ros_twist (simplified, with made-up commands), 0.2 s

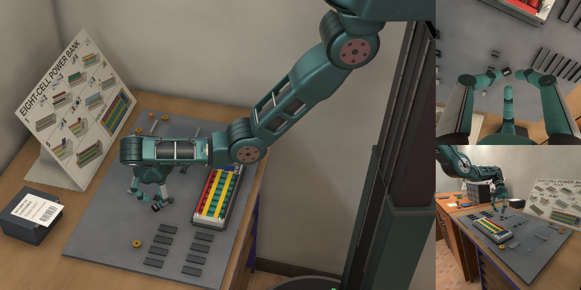R 513 -46 64, 0 1 -100, 45 89 0, 30, tips 0 -24 153, 20 11 152, -20 12 152. Base. Camera 376 1035 1267, -2 -73 -68, -100 3 0

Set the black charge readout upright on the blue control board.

twist: {linear: {x: 0.004, y: 0.000, z: -0.002}, angular: {x: 0.00, y: 0.00, z: 0.00}}
gripper: {position: 0.030}
thumb: {thumb_x: 0.000, thumb_y: 0.000, thumb_z: 0.000}
index: {index_x: 0.000, index_y: 0.000, index_z: 0.000}
middle: {middle_x: 0.000, middle_y: 0.000, middle_z: 0.000}
cmd_vel: {linear: {x: 0.000, y: 0.000}, angular: {z: 0.00}}
